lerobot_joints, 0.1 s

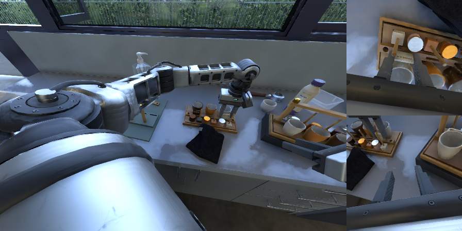R joints 100 46 -118 108 -86 14 -4, 502 -53 123, 40 71 -58, 87 -49 0, 41. L joints 74 30 -72 75 -107 95 -104, 538 178 63, 1 0 -100, -57 82 0, 35. Torso joints 415. Base. Head 48 45. Camera 95 60 441, 48 52 -71, 74 -67 0
{"right_j1.pos": 100.4, "right_j2.pos": 45.9, "right_j3.pos": -117.9, "right_j4.pos": 107.8, "right_j5.pos": -85.9, "right_j6.pos": 13.6, "right_j7.pos": -3.8, "right_grip.pos": 37, "left_j1.pos": 73.9, "left_j2.pos": 29.8, "left_j3.pos": -72.2, "left_j4.pos": 74.5, "left_j5.pos": -106.6, "left_j6.pos": 94.9, "left_j7.pos": -103.5, "left_grip.pos": 32, "t1.pos": 415.3, "forward.pos": 0.0, "left.pos": 0.0, "turn_left.pos": 0.0, "pan.pos": 47.6, "tilt.pos": 45.0}

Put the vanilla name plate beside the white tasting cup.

{"right_j1.pos": 100.4, "right_j2.pos": 45.9, "right_j3.pos": -118.0, "right_j4.pos": 107.8, "right_j5.pos": -85.9, "right_j6.pos": 13.6, "right_j7.pos": -3.8, "right_grip.pos": 37, "left_j1.pos": 73.5, "left_j2.pos": 29.9, "left_j3.pos": -72.4, "left_j4.pos": 74.5, "left_j5.pos": -106.8, "left_j6.pos": 94.4, "left_j7.pos": -103.6, "left_grip.pos": 21, "t1.pos": 415.3, "forward.pos": 0.0, "left.pos": 0.0, "turn_left.pos": 0.0, "pan.pos": 47.6, "tilt.pos": 45.0}
